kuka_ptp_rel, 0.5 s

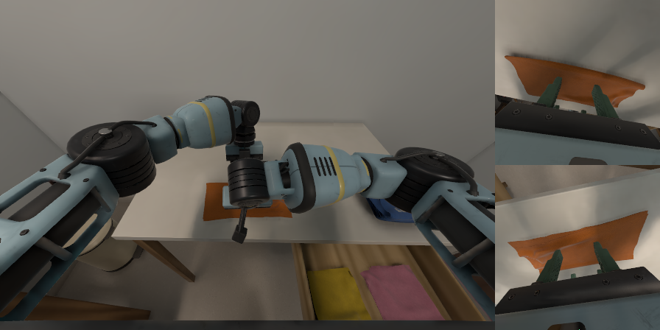R joints 108 15 -90 112 59 -93 94, 455 1 864, 35 1 -94, -4 100 0, 60. L joints 116 -2 -100 45 111 -95 -131, 556 9 863, -35 -1 -94, 5 -100 -1, 58. Torso joints 386. Base. Head 0 46. Camera 203 0 1290, 70 0 -72, 0 -100 0

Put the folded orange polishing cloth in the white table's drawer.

R: PTP_REL {A1 -0.38, A2 0.06, A3 -0.02, A4 -0.30, A5 0.06, A6 0.15, A7 0.14}
L: PTP_REL {A1 -0.44, A2 -0.60, A3 -0.04, A4 -1.23, A5 -0.25, A6 -0.11, A7 -0.80}
